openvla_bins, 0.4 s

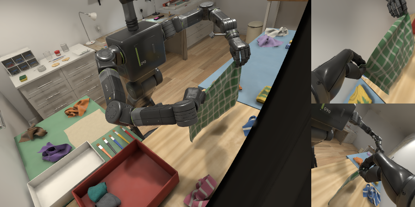R 157 1 766, 30 36 88, 21 -93 31, 0, tips 16 46 122, 23 58 125, 4 57 125, -13 51 122, -28 54 109. L 426 -203 933, 20 93 31, -7 -30 95, 0, tips 14 -46 121, 22 -56 125, 4 -57 124, -13 -52 121, -28 -54 109. Base. Camera 1619, -17 -75 -64

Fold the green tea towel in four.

127 131 134 127 129 128 1 128 128 128 128 128 128 128 128 128 128 128 128 128 128 128 127 132 133 130 128 127 0 128 128 128 128 128 128 128 128 128 128 128 128 128 128 128 128 128 128
